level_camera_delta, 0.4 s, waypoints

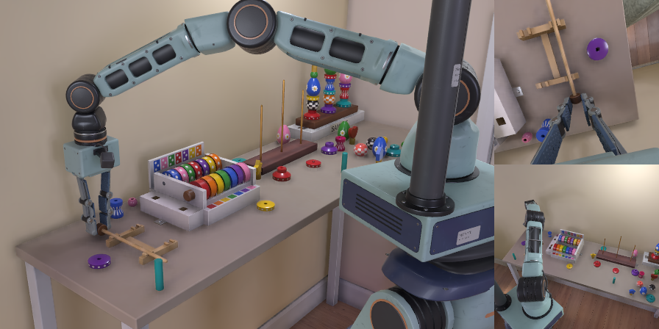R -312 556 1092, -1 100 0, -63 0 -77, 23. Base. Camera 591, 0 36 93, 100 -1 0

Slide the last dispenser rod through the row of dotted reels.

R500485499500497499490 B500500500
